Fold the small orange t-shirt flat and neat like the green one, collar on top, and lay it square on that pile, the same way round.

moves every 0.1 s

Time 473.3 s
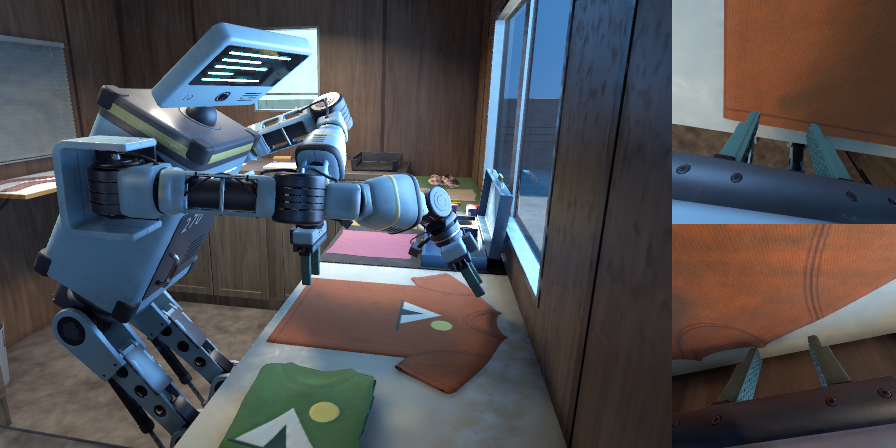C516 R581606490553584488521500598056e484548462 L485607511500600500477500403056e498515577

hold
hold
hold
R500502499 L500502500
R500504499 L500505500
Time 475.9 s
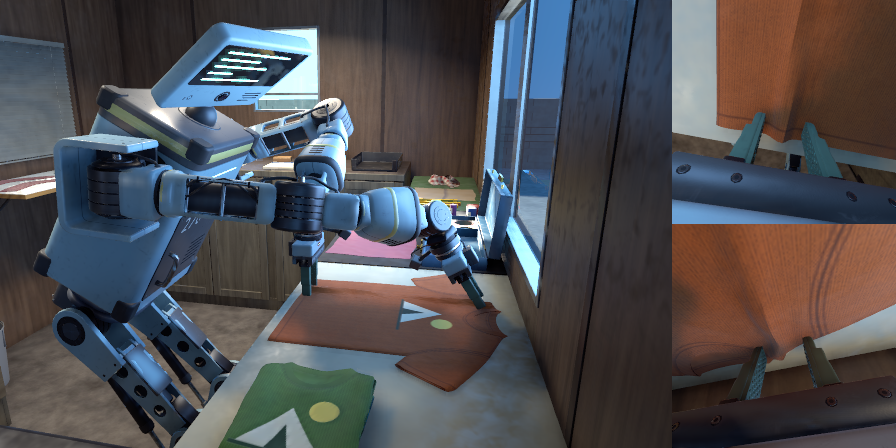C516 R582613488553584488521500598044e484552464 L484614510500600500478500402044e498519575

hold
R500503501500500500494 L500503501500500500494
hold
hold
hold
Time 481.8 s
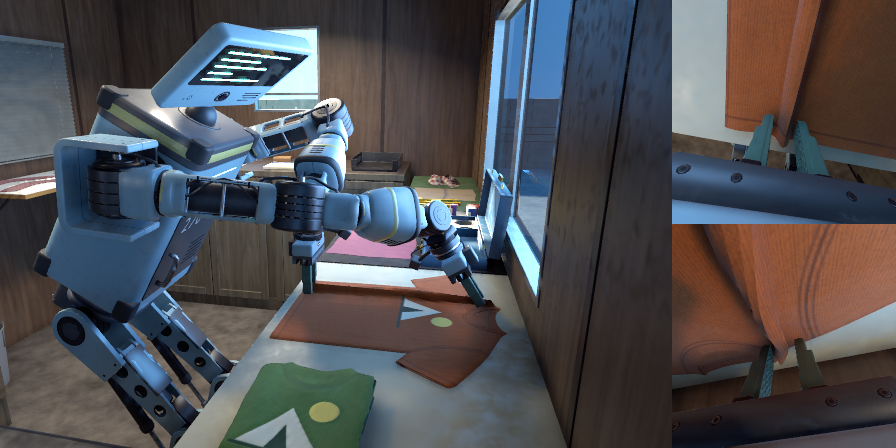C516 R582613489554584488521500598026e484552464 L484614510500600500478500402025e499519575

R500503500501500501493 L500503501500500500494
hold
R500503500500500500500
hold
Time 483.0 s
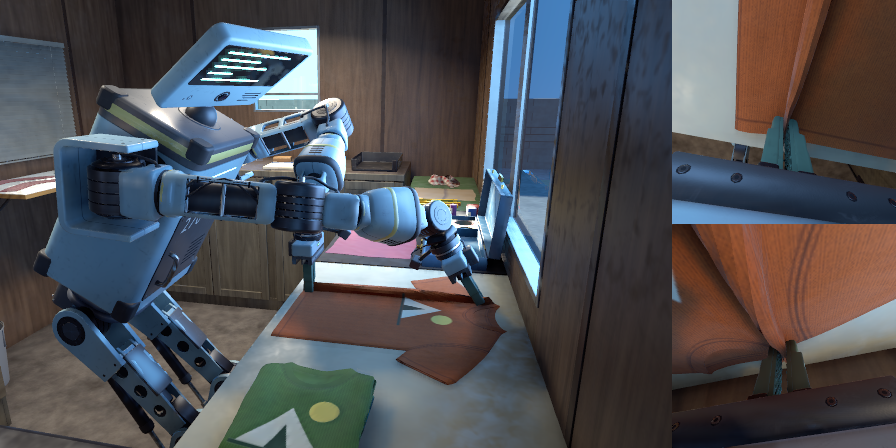C516 R582613489553584488521500598008e484552465 L484614510500600500479500402004e499519575

R500503500500500500495 L500503501500500500500
hold
hold
L500503500500500500490
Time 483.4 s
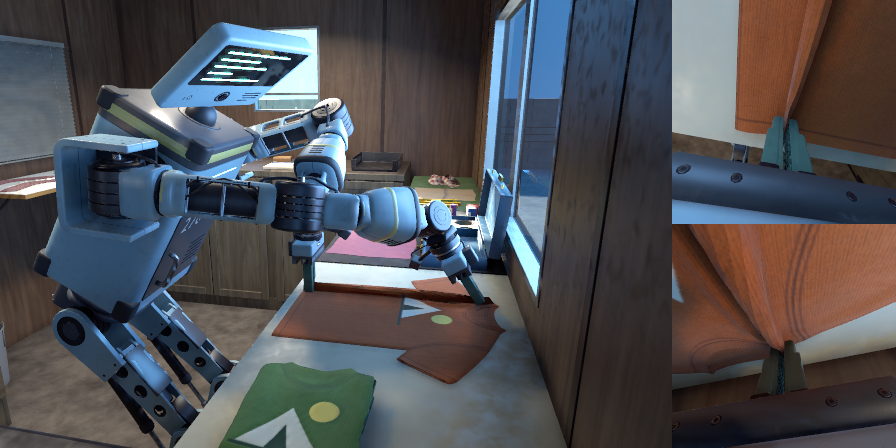C516 R582613489554584488521500598004e484552464 L484614510500600500479500402004e499519575

hold
hold
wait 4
R500499500 L500499500
R500494500 L500494500e498495499
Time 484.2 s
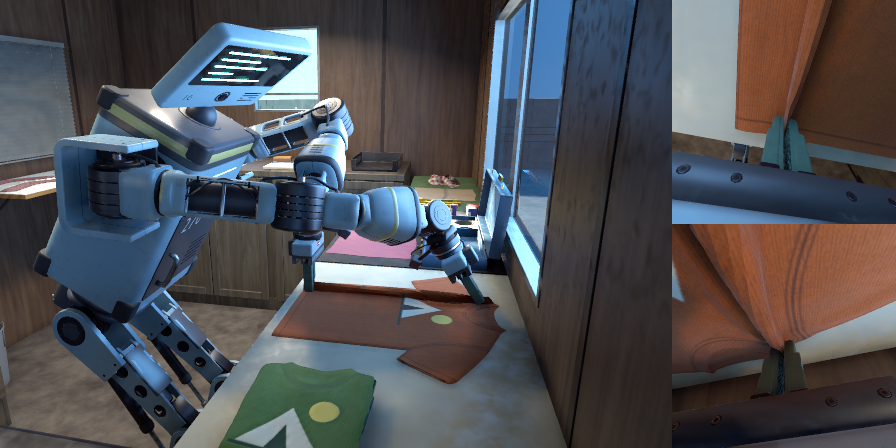C516 R582612489553584488521500598004e484552464 L484613510500600500479500402004e498519575

R500488500 L500489500e497490501
R500484500 L499485500
R500481499 L500481501
R500479498500501500500 L500478502501501501500
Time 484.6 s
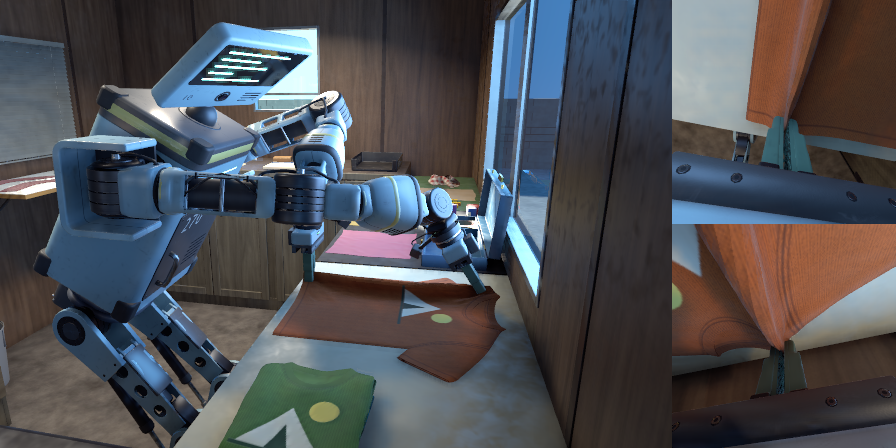C516 R582605489553584488521500598004e484548462 L484606510501600500478500402004e497514576

R500476497500502500500 L500476502500502501500
R500474497500502500500 L501474504500502500500
R499473497500502500500 L501473505500502500500
R499473496500503500500 L502474505500503500500
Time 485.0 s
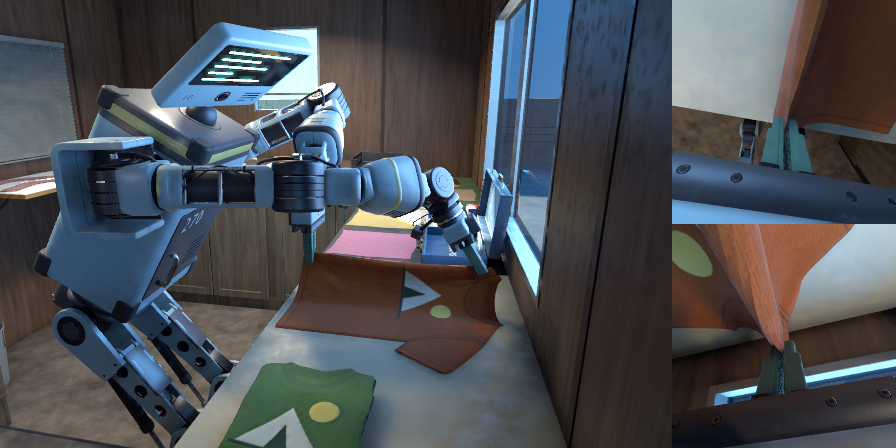C516 R581595487553584487524500597004e484542460 L485596512500600500476500403004e496509581

R500478496500503500500 L502478505500503500500
R500483497500502500500 L501482504500502500500
R500490498 L501490502
R500497499500501500500
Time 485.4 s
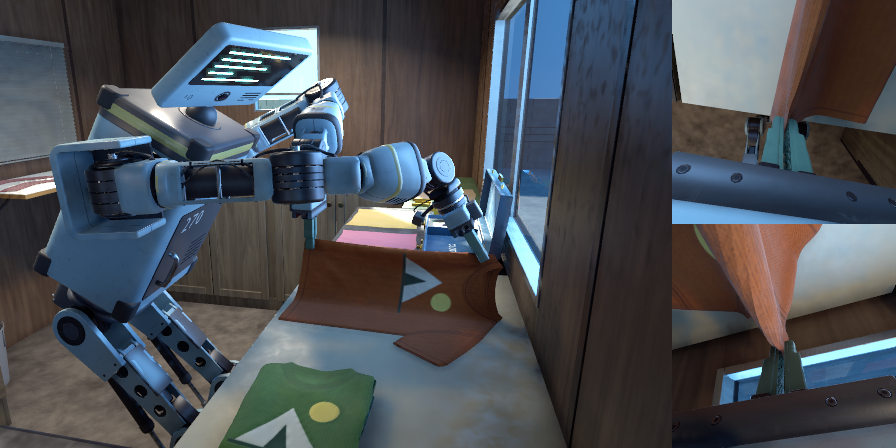C516 R581587486552584485527500596004e484538459 L485588514500600500473500404004e494506585

hold
hold
hold
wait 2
R500488498500501500500 L500488503501502500500
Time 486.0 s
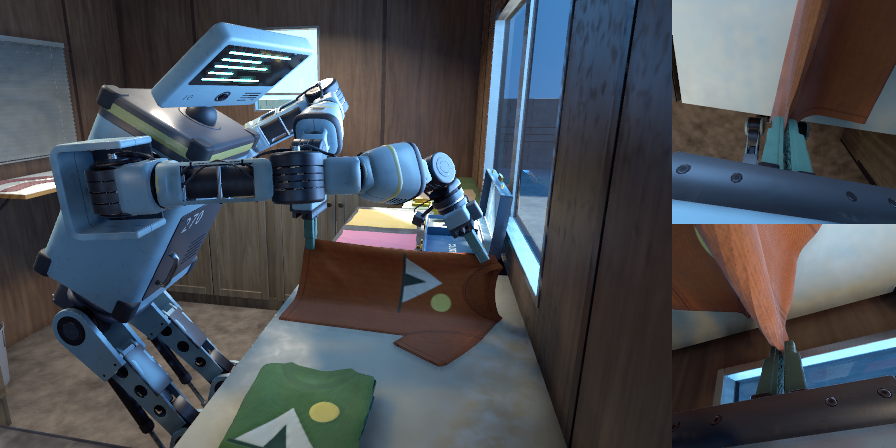C516 R581587486552584485528500596004e484538460 L485588513500600500473500404004e494506585

R499476496500503500500 L501476506501503500500
R498470494501504500500 L503471508501504500500
R498473493501505500500 L504473509501505500500
R498474490502506499500 L505474510502506500500
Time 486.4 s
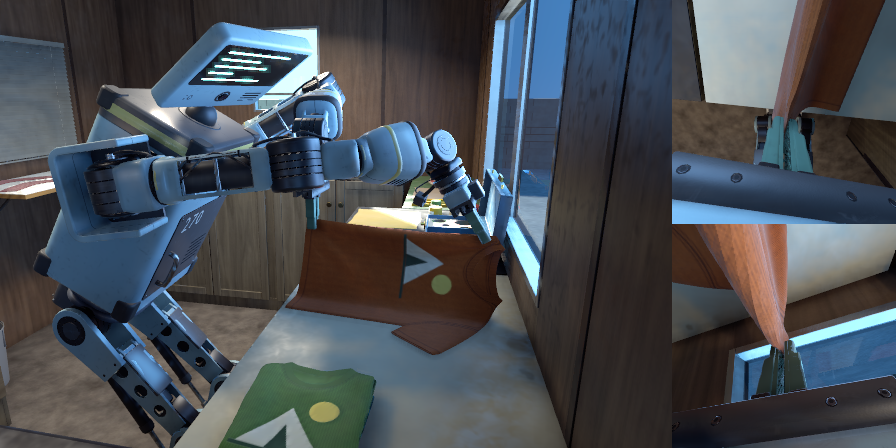C516 R580575483552584483534498594004e483532459 L487576517501600501466502406004e492502590

R497476490502507499500 L505475512503507499500
R497475489503508499500 L507476513503508499500e499500513
R497476488503509499500 L509477515503509499500e500502514
R497477486503509498500 L511478516504509498500e497497513
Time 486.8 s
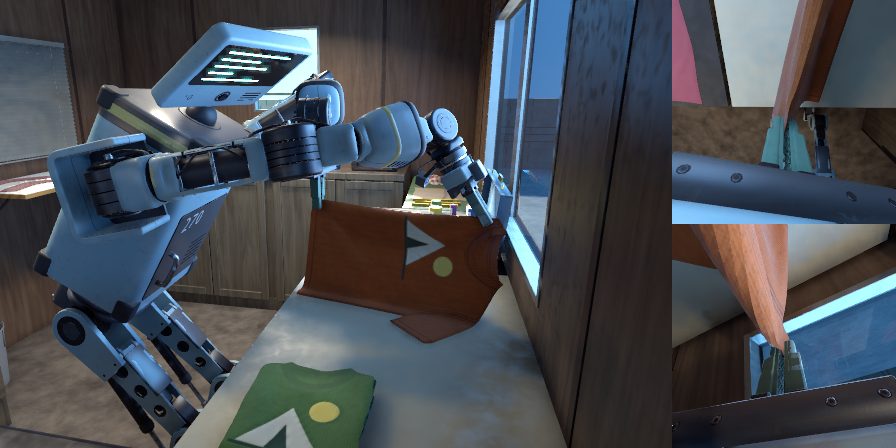C516 R579564478551584480545493589004e482526456 L490565524503600506454506411004e491500596

R496479485503510498500 L512478516504510498500e499501512
R496480484504511498500 L514479516504511498500e502507512
R496480483504512498500 L517480516504511497500e500503511
R496481483504512497500 L519481516505512497500
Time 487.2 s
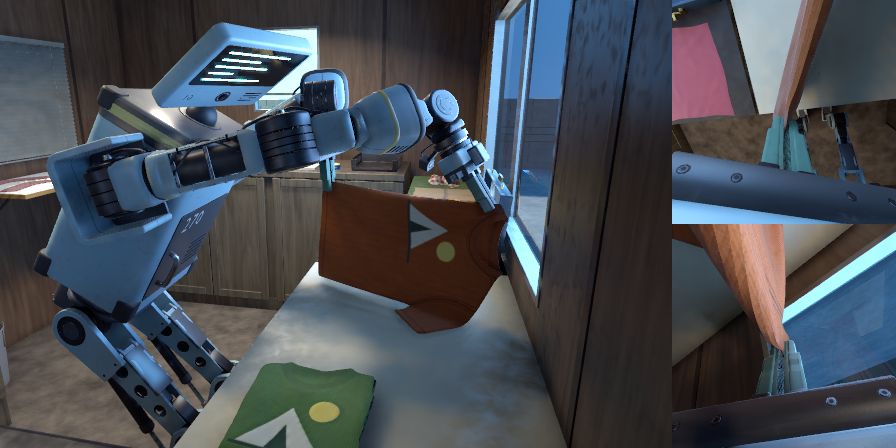C516 R577555471550583477559486579004e481522453 L497556531508599510441513420004e491501602

R495481482504512497500 L521482515505512497500
R495482481504513497500 L523483515504512496500
R495483482504513496500 L525483514504513496500
R495484481503513495500 L527484513504513496500
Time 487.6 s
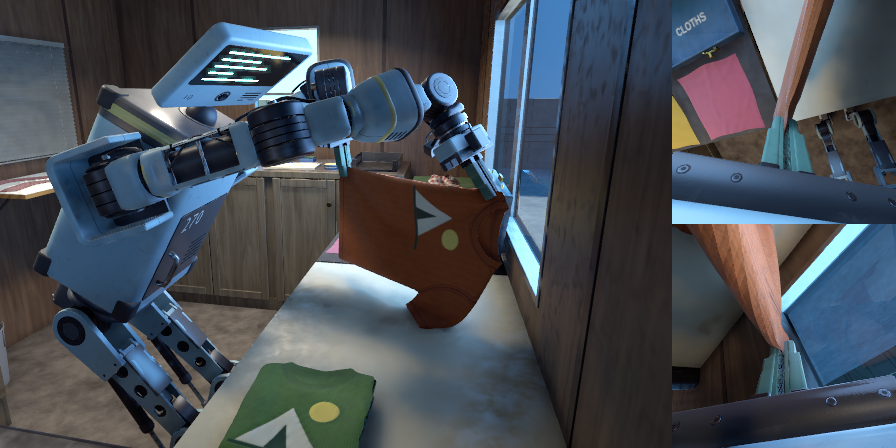C516 R575547463550582472572478566004e479518448 L507548537516598514428521434004e490500605

R495485480503513496500 L530485511504513495500
R495486480504514496500 L532485509504514495500
R494486480504514495500 L533486507504514495500
R494487480503514495500 L535488505504514494500
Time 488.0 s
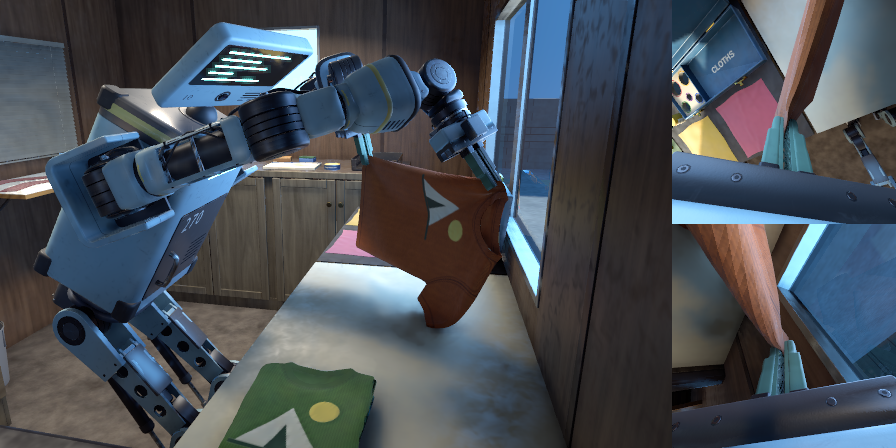C516 R572541454549580466582469548004e477514444 L522542541526595515418530451004e489501606

R495488480502514495500 L536488503503514494500
R495489480502514495500 L537489501503514494500e500499496
R495489480502513494500 L538489499503514494500
R494490480502513494500 L537489496502514494500
